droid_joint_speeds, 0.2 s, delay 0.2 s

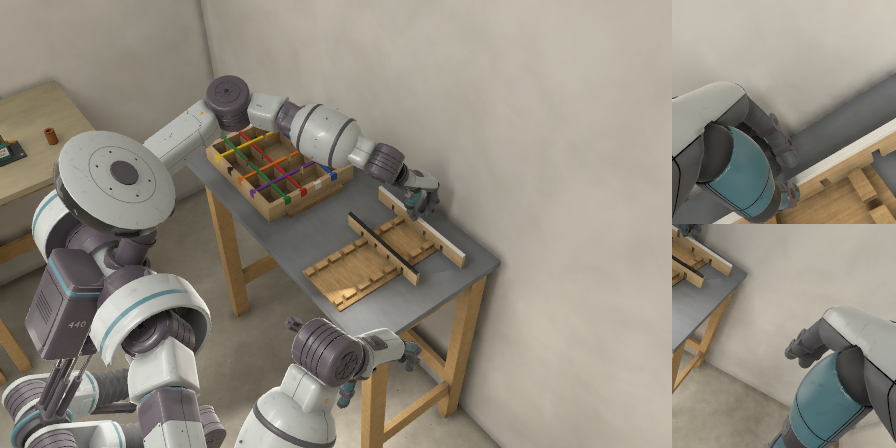R joints -33 68 118 122 102 -98 13, 377 -582 297, 0 0 -100, 100 0 0, 119, tips 21 -14 152, 30 130 154, 6 130 155. L joints 142 10 -105 79 72 -68 76, 891 -146 80, 0 -1 -100, -100 0 0, 15, tips 21 -40 153, 34 -76 154, 10 -76 154. Torso joints 274. Base. Camera -40 -1067 1366, 40 57 -72, 81 -59 -2

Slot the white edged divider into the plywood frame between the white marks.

[0.00, 0.00, 0.00, 0.00, 0.00, 0.00, 0.00, 0.00, 0.000, 0.000, 0.000, 0.000, 0.000, 0.000, 0.000, 0.000, 0.000, -0.05, 0.00, -0.01, 0.01, -0.05, 0.02, 0.03, 0.87, 0.000, 0.000, 0.000, 0.000, 0.000, 0.000, 0.000, 0.000, 0.000, 0.000, 0.000, 0.000, 0.00]
